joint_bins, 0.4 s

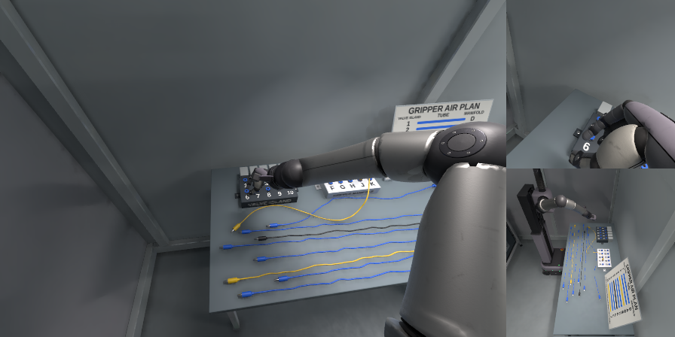R joints 128 31 27 107 64 5 -71, 533 -40 167, -9 54 -84, 100 4 -9, 9, tips 13 24 105, 13 55 106, 5 36 62, -8 34 55. Torso joints 824. Base. Camera 131 -10 678, 69 -7 -72, -11 -99 0

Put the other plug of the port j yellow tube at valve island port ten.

113 95 91 89 111 37 132 29 128 128 128 128 128 128 128 128 128 128 128 128 128 128 128 128
